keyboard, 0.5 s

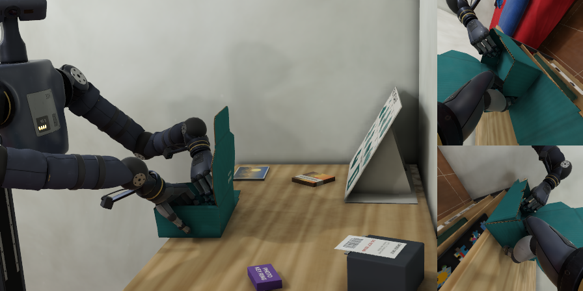R -108 482 1341, 52 85 -2, 14 -6 99, 16, tips 14 34 123, 20 65 125, 5 65 125, -12 63 121, -27 62 109. L -47 486 1555, 42 90 -11, 23 2 97, 0, tips 12 -42 124, 20 -54 126, 4 -53 124, -13 -52 121, -29 -51 109. Base. Camera 510, -1 21 98, 100 6 0

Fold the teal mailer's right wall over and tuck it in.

R> d14 r16 s2 k2 l10 x3 index 0 -1 0 middle 0 -1 -1
